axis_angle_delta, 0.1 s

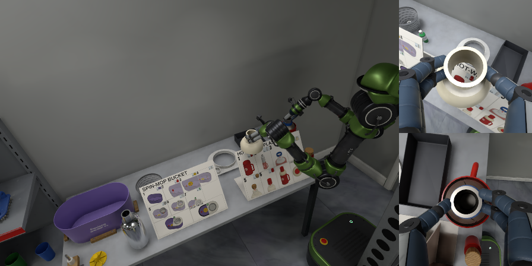R 619 67 256, 50 2 -87, 5 -100 0, 38, tips 0 -28 145, 12 27 147, -12 27 147. L 475 463 404, 73 23 -65, 30 -95 -1, 49, tips 0 33 144, 12 -34 146, -12 -33 146. Base. Camera -332 1090 1205, 74 -31 -60, -47 -87 -14

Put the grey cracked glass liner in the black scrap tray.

right position: 0.0 0.0 2.4; rotation: 0.90 -0.44 -0.05 0.2; gripper: 2.3; thumb: 0.0 3.2 -1.3; index: 0.0 -2.6 -0.9; middle: 0.0 -2.7 -0.9
left position: 0.0 0.0 0.0; gripper: 3.5; thumb: 0.0 -3.4 -1.2; index: 0.0 2.9 -0.9; middle: 0.0 2.8 -0.9
base: 0.0 0.0 0.0
